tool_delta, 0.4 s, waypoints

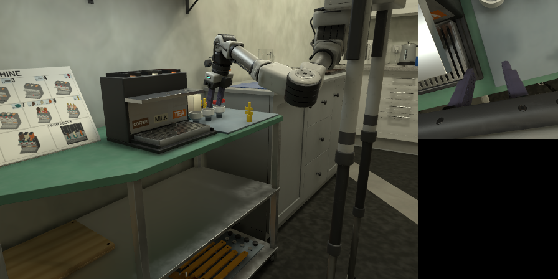R 14 191 1182, -19 97 18, 67 0 74, 42. Base. Camera 1103, -1 27 96, 100 3 0

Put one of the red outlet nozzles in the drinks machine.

R570648510495484523500 B500500500
